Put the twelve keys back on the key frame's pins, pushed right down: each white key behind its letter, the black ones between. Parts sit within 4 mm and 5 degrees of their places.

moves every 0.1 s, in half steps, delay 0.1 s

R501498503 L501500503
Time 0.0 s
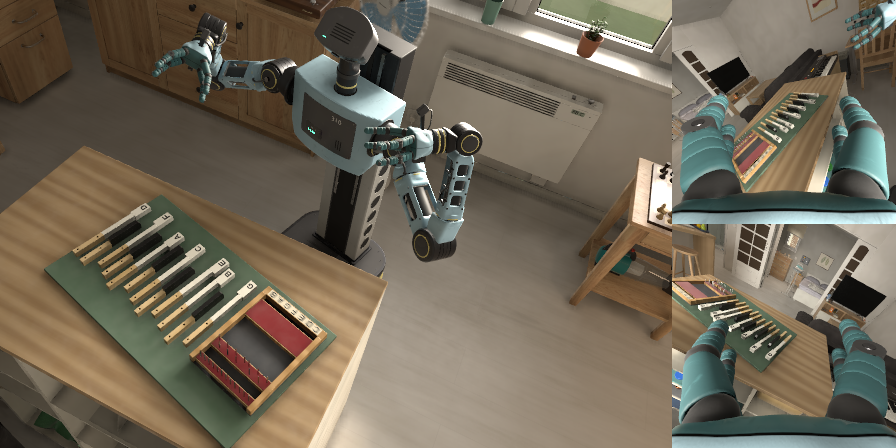C550 R423722548479514403409460514112t519434631i519566631m481566631r481434631e429779640 L548711491402508484488542590112t519566631i519434631m481434631r481566631e599779476

R501494503 L501494503
R501482503e500484500 L501482503e500484500
R502466501e500466500 L502464501e500466500
R502446501e500448500 L502446501e500448500
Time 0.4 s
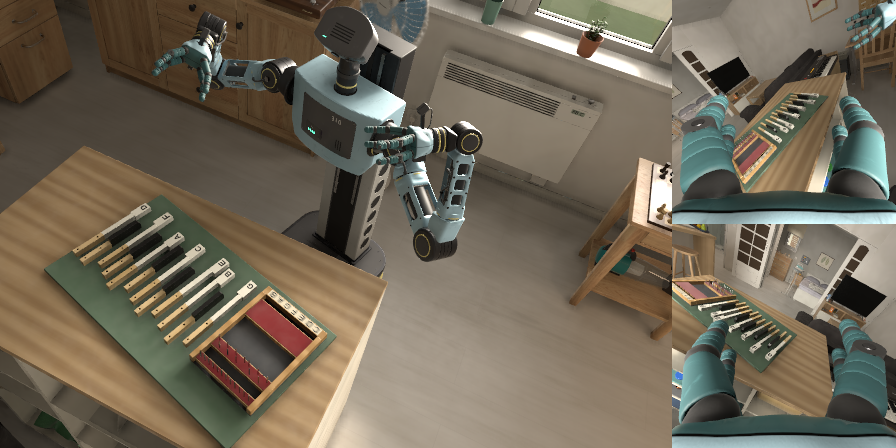C550 R423721548479515403409460514112t519434631i519566631m481566631r481434631e428778640 L547710491402508484489542590112t519566631i519434631m481434631r481566631e600778476

R502432501e497432503 L502432501e506434500
R501426503e495426503 L501428503e507428498
R501432503e497432501 L501432503e504434499
R501438503e500440500 L501438503e500440500
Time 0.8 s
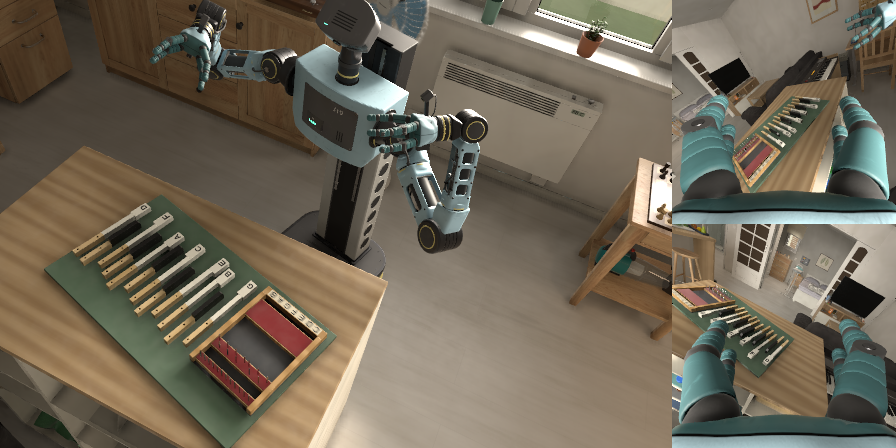C550 R423711548479515403409460514112t519434631i519566631m481566631r481434631e428769640 L548700491402508484489542590112t519566631i519434631m481434631r481566631e601769476

R501438503e500440500 L501438503e500440500
R501440503e500442500 L501440503e498442499
R501444503e503448499 L503446503e496446501
R501458503e505462497 L503458503e489460503
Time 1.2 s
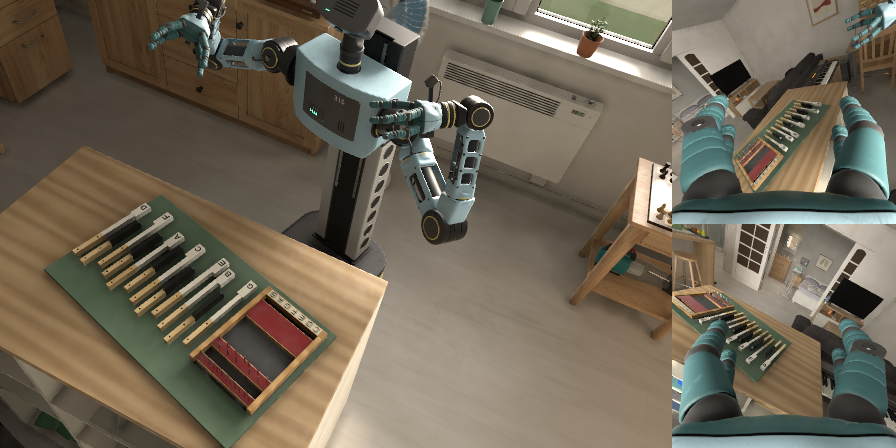C550 R423702548479515403409460514112t519434631i519566631m481566631r481434631e428759640 L547691491402508484489542590112t519566631i519434631m481434631r481566631e601759476

hold
hold
hold
hold
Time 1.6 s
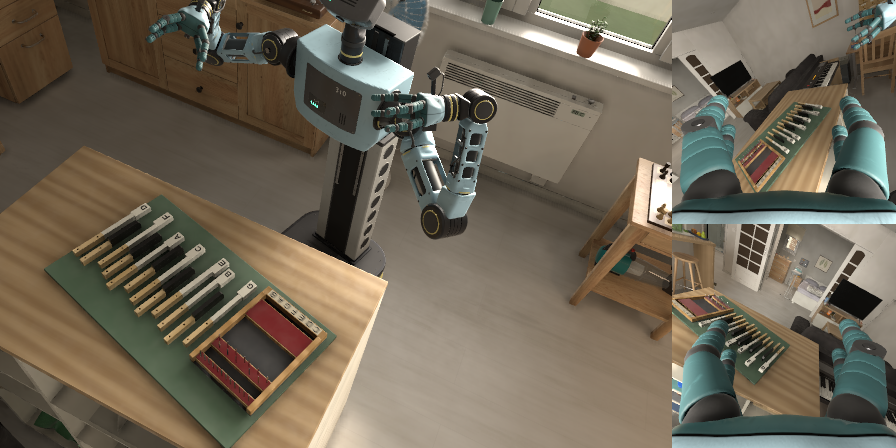C550 R423697548479514403409460514112t519434631i519566631m481566631r481434631e429754640 L548686491402508484488542590112t519566631i519434631m481434631r481566631e599754476

hold
B501500501
B503502508
B507506519
B512511531
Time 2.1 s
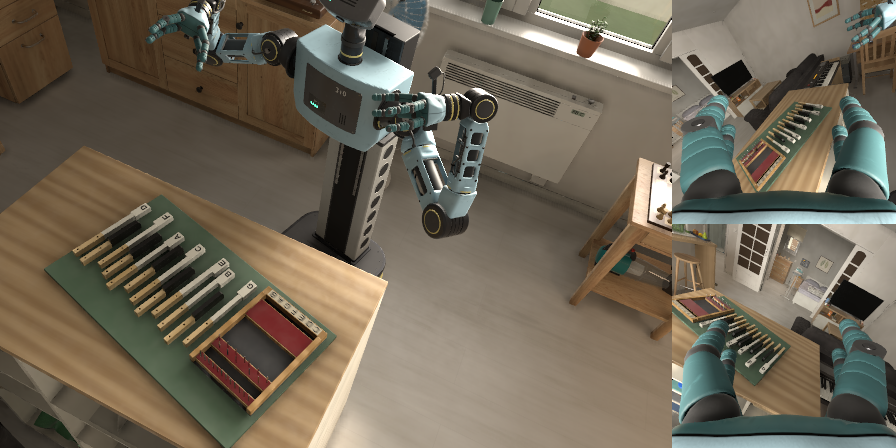C550 R424697546480514403409460513112t519434631i519566631m481566631r481434631e428754639 L549686491402508482487542590112t519566631i519434631m481434631r481566631e600754476

B517515543
L504502493 B521518553
B524522563
B527525570
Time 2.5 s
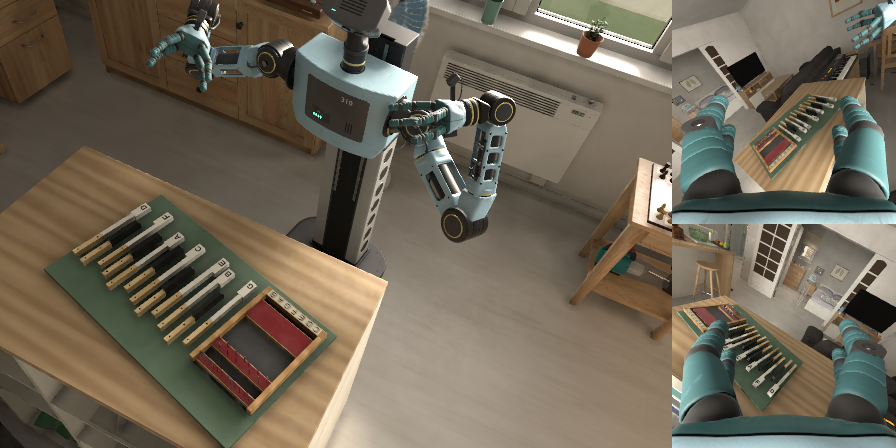C550 R430697521493514401408460501112t519434631i519566631m481566631r481434631e423754617 L561686483405508470476542587112t519566631i519434631m481434631r481566631e613754475

B529527576
B530528580
B530529583
B531529583
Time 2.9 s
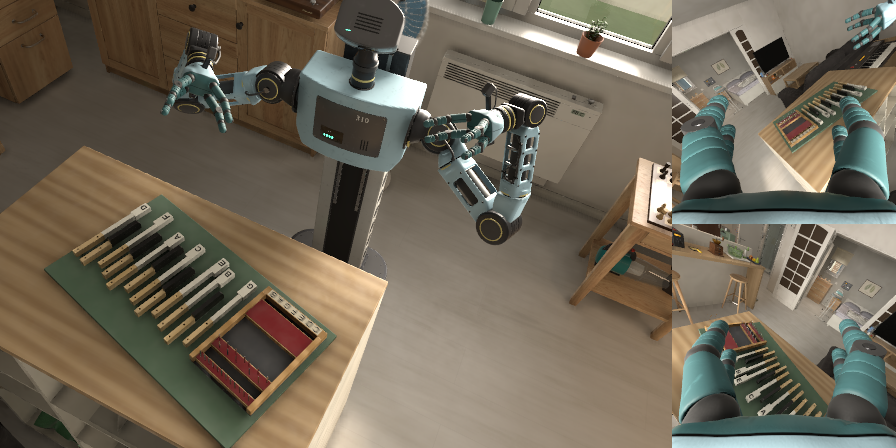C550 R449697482514515402410460481112t519434631i519566631m481566631r481434631e421754576 L585686473414508450457542580112t519566631i519434631m481434631r481566631e636754477

B530528581
B529527577
B527525572
B524522564
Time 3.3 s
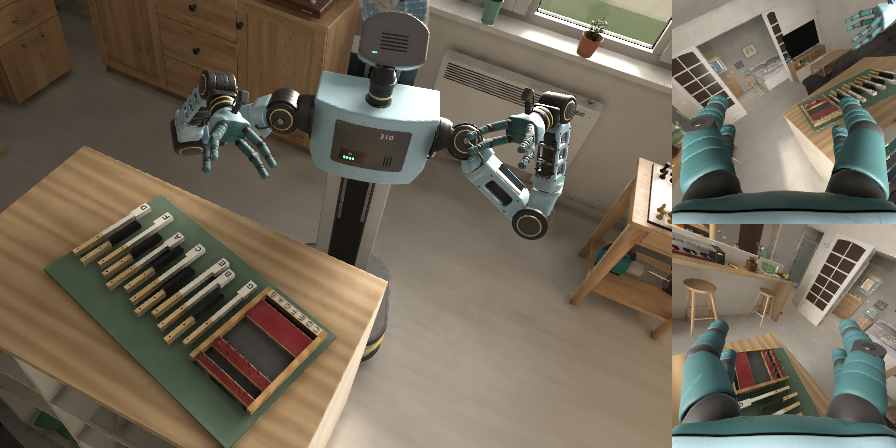C550 R477697448536515408417460461112t519434631i519566631m481566631r481434631e429754532 L611686470427508432440542568112t519566631i519434631m481434631r481566631e660754485

B521519555
R498498506 B517515545
B513511534
B508507522
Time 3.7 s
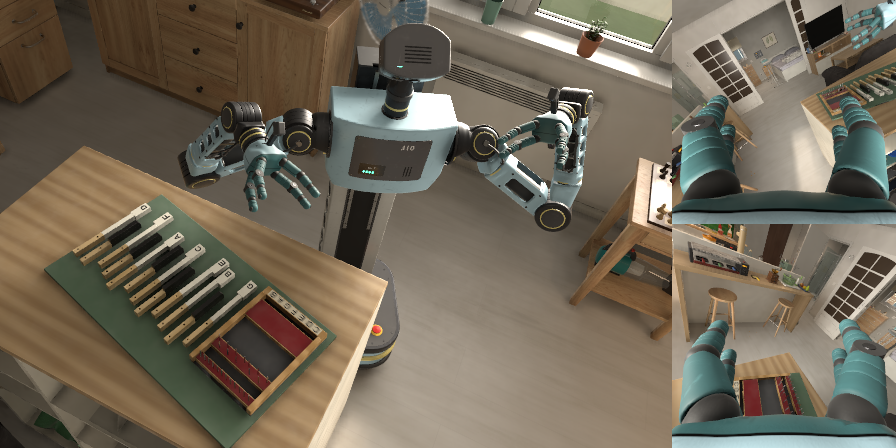C550 R500697429549515414424460449112t519434631i519566631m481566631r481434631e440754503 L629686471438508422431542559112t519566631i519434631m481434631r481566631e676754494

hold
hold
hold
hold
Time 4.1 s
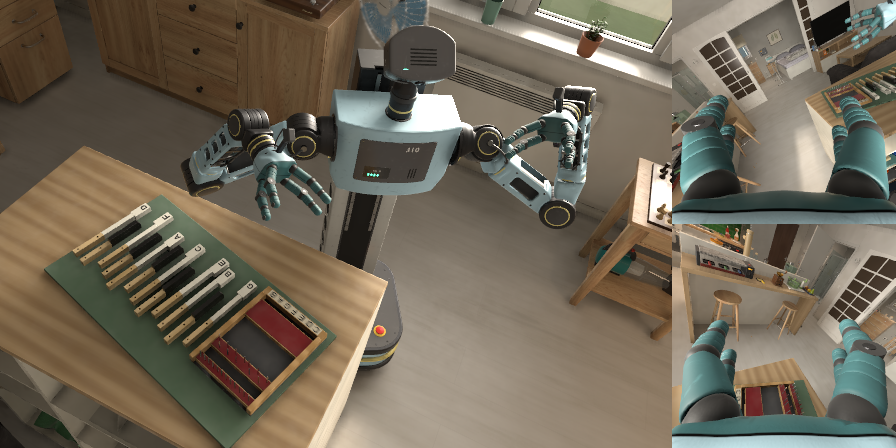C550 R503697426552514416425460447112t519434631i519566631m481566631r481434631e443754496 L632686472440508420429542557112t519566631i519434631m481434631r481566631e680754497

hold
hold
hold
hold
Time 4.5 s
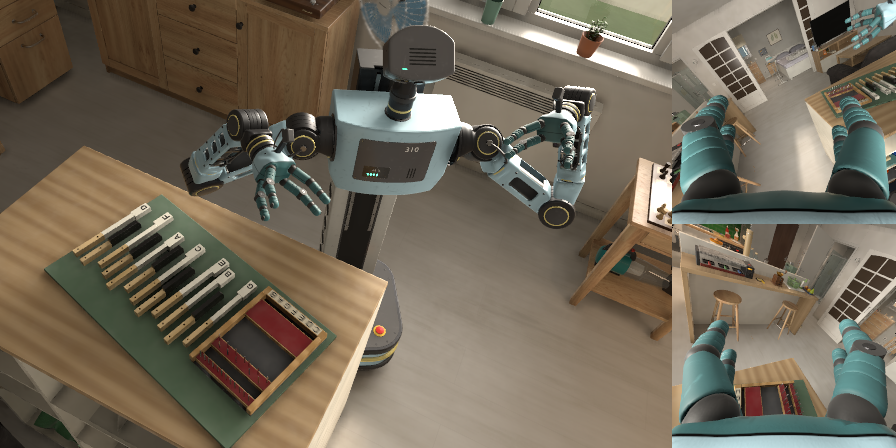C550 R503697426552515416425460447112t519434631i519566631m481566631r481434631e443754496 L632686471440508420429542557112t519566631i519434631m481434631r481566631e679754497

R490504499503506499500t500506500i500494500m500494500r500506500
R480512492506512495500t500512500i500488500m500488500r500512500
R464524482511520493500t500511500i500489500m500489500r500511500
R449532476516528490500t500511500i500489500m500489500r500511500
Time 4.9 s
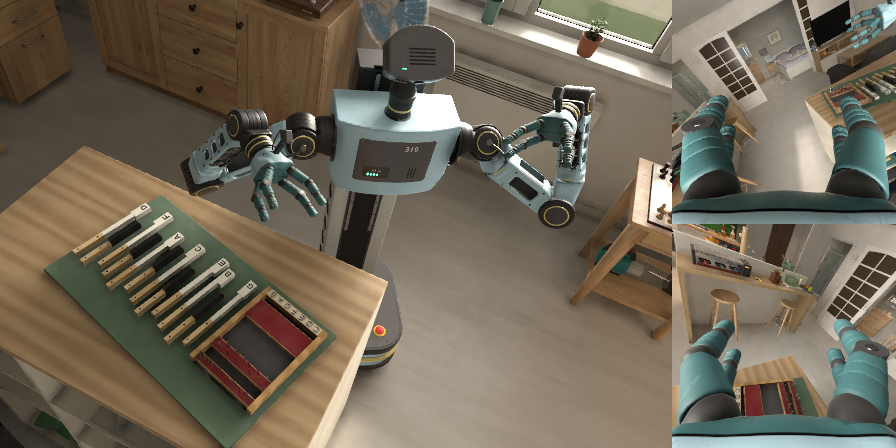C550 R502698425549515414423462449099t519443631i519558632m481558632r481442632e443754497 L632686472440508420429542557112t519566631i519434631m481434631r481566631e679754497

R435540474521536488500t500511500i500489500m500489500r500511500
R425546472523542486500t500511500i500489500m500489500r500511500
R420552475523546486500t500511500i500490500m500490500r500510500
R419554479525546487500t500511500i500490500m500490500r500510500
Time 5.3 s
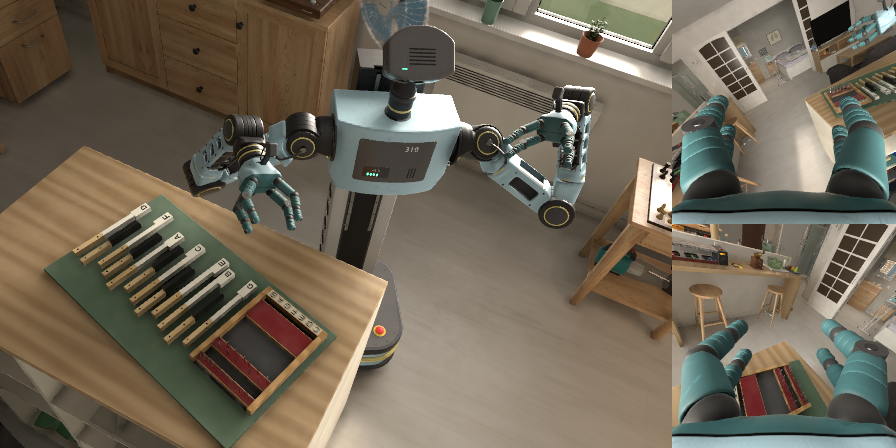C550 R493704421536521409414470459076t519455631i519547632m481547632r481453632e444757498 L632686472440508420429542557112t519566631i519434631m481434631r481566631e679754497

R417556483525546487500t500511500i500489500m500489500r500511500
R418558489526548485500t500512500i500489500m500489500r500511500
R418560493526548485500t500512499i500489499m500489499r500511499
R420562500526548485500t500513499i500488499m500488499r500512499
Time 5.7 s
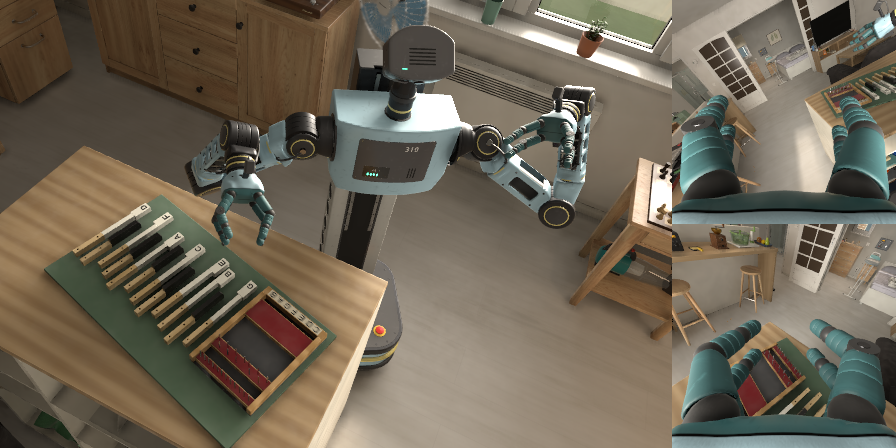C550 R480713417516531406404482478050t519469632i519535632m481535632r481465632e444760501 L632686472440508420429542557112t519566631i519434631m481434631r481566631e680754497

R423562505526548485500t500511500i500487500m500487500r500513500
R424562510525548487500t500505500i500488500m500488500r500512500
R426562517525546487500t500503500i500495500m500495500r500505500
R428562522526546485500t500501500i500498500m500498500r500502500
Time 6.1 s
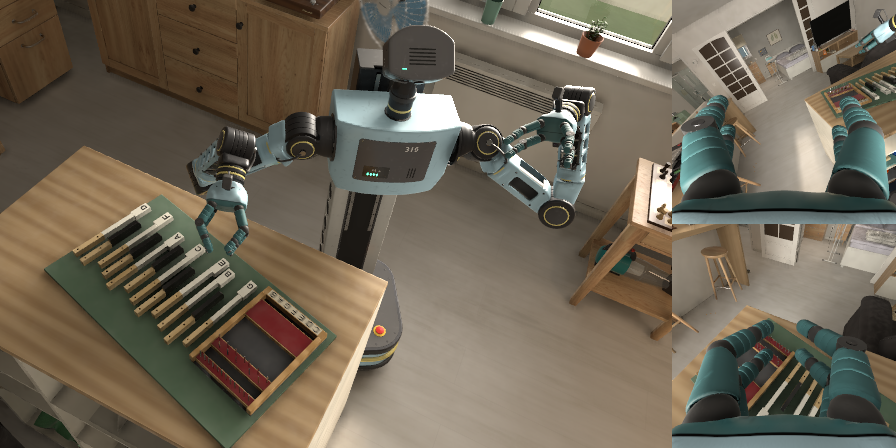C550 R466724418494545411400493503021t519482631i519519631m481519631r481481631e445761504 L632686472440508420429542557112t519566631i519434631m481434631r481566631e680754497

R431564527526546485500t500505499i500495498m500495498r500505498
R436564530526548485500t500501500i500499500m500499500r500501500
R439564534526548485500t500504499i500493498m500493498r500507498
R444562539526548485500t500499501i500500501m500500501r500500501e493492523
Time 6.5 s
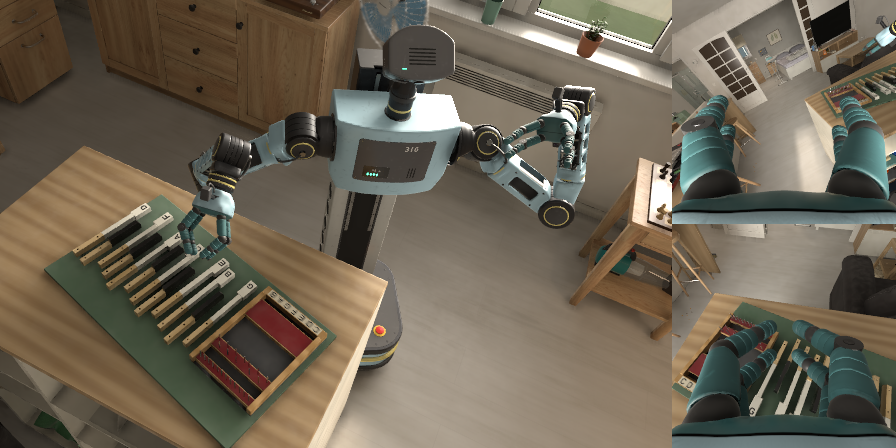C550 R456733421479555419403498524015t519485631i519517630m481517630r481483630e446763507 L632686472440508420429542557112t519566631i519434631m481434631r481566631e679754497

R447560544526546485500e487480534
R452558548525546487500e481470540
R459554546525542487500t500499500e481468540
R466546542520538489500e484466533
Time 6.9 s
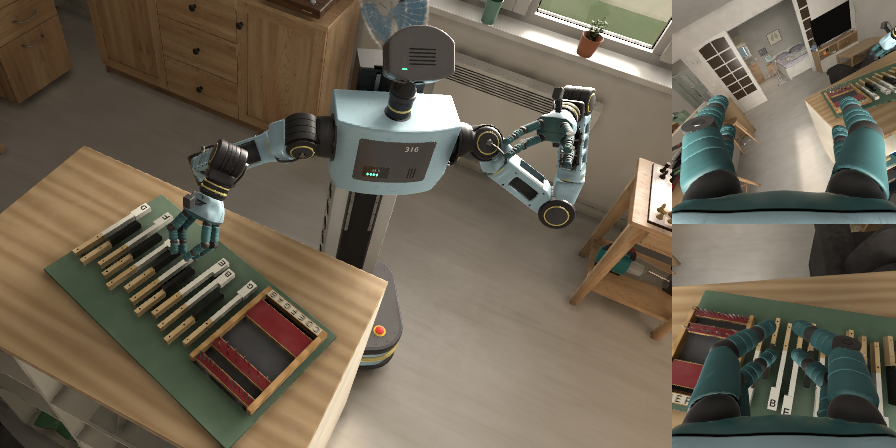C550 R446744428465569437413501550015t519484631i519516631m481516631r481484631e444761512 L632686472440508420429542557112t519566631i519434631m481434631r481566631e680754497

R475534532516528490500e488474526
R482524524513520493500e490478518
Re493484510
R496506507
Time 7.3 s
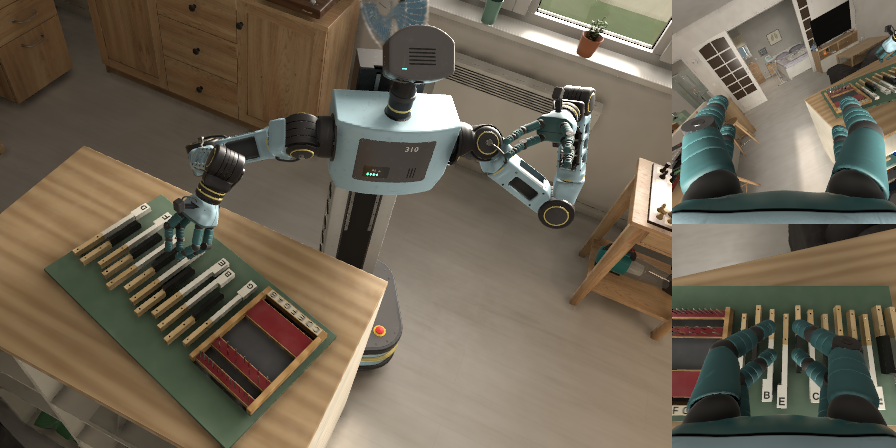C550 R442750433460575448421501562016t519484631i519516631m481516631r481484631e442757516 L632686472440508420429542557112t519566631i519434631m481434631r481566631e679754497

hold
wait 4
R501498504
hold
hold
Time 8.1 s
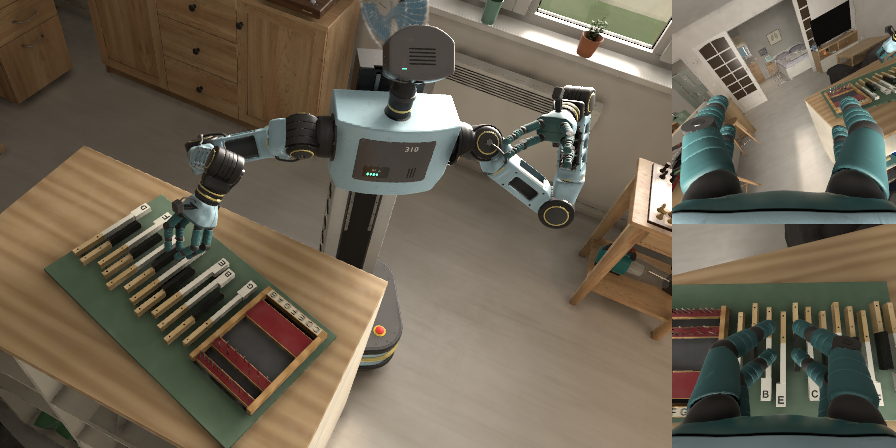C550 R441751434459577450423500563016t519484631i519516631m481516631r481484631e442756517 L632686472440508420429542557112t519566631i519434631m481434631r481566631e679754497

hold
hold
R487510500503500497500
R472522496508500494500
R450538491514500490500
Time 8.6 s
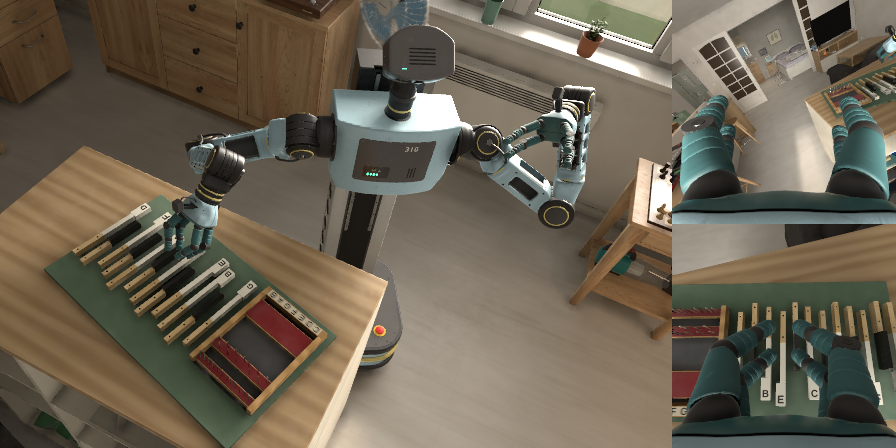C550 R442751434459577450423500563016t519484631i519516631m481516631r481484631e442756517 L632686472440508420429542557112t519566631i519434631m481434631r481566631e679754497

R433552486517500484500
R422562482522500484500
R415570482522500482500
R419576483522498484500
